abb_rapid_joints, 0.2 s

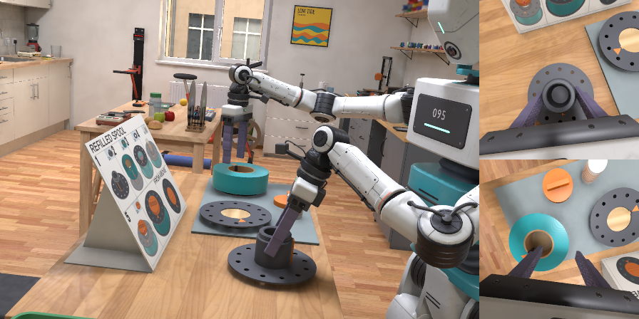R joints 70 57 -50 70 -109 108 -135, 513 -479 131, 0 0 -100, 62 79 0, 85. L joints 59 17 -61 100 -134 97 44, 511 19 64, 33 -13 -93, -38 -92 0, 80. Torso joints 389. Camera 830 999 500, -22 -95 -24, -98 20 9
T_ROB_R: MoveAbsJ [70.3,56.8,-49.8,69.9,-108.8,108.0,-135.5], vmax, fine, tool0;
T_ROB_R: g_MoveTo 84.6;
T_ROB_L: MoveAbsJ [58.7,16.9,-61.3,100.3,-133.9,96.7,44.0], vmax, fine, tool0;
T_ROB_L: g_MoveTo 79.6;
Set_torso [389.3];

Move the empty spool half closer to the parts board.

T_ROB_R: MoveAbsJ [70.2,56.9,-49.8,70.1,-108.8,108.0,-135.4], vmax, fine, tool0;
T_ROB_L: MoveAbsJ [57.6,16.5,-62.2,100.7,-134.9,96.1,44.9], vmax, fine, tool0;
T_ROB_L: g_MoveTo 70.0;
